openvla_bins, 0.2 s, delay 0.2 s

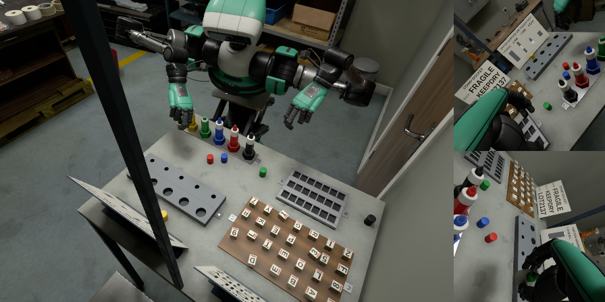R -160 -98 922, -28 73 62, 45 68 -59, 21, tips 15 28 124, 24 63 125, 6 64 125, -10 42 56, -22 42 51. L 228 -99 873, -3 67 74, 77 -46 45, 47, tips 15 -16 125, 24 -78 126, 7 -77 125, -10 -40 66, -21 -39 60. Base. Camera 1639, 3 -67 -75

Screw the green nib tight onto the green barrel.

150 113 149 128 136 137 17 128 128 128 128 128 128 128 128 128 127 129 127 128 128 128 128 128 128 128 128 128 123 128 128 128 128 128 128 128 128 128 128 128 128 128 128 128 128 128 128
